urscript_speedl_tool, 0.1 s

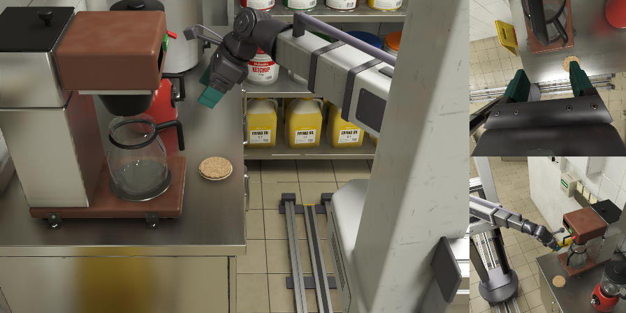R -59 612 982, -54 84 0, -1 0 100, 70. Camera 930, 0 63 77, 100 0 0

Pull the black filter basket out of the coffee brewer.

speedl(in_tool([0.040, 0.006, 0.025, 0.00, 0.00, 0.00]), a=5)
rq_move(65)
